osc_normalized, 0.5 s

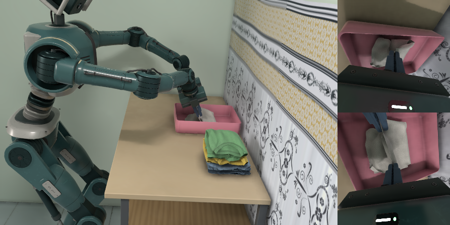R 596 72 71, 39 28 -88, 92 -5 39, 2. L 596 174 72, 38 -21 -90, 92 -5 40, 3. Base. Camera 341 -1385 646, 8 93 -37, 100 -6 6

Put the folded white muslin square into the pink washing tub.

[-0.036, 0.001, -0.030, -0.003, 0.019, -0.013, 1.00, -0.035, 0.004, -0.034, 0.004, 0.016, 0.000, 0.91, 0.000, 0.000, 0.000]
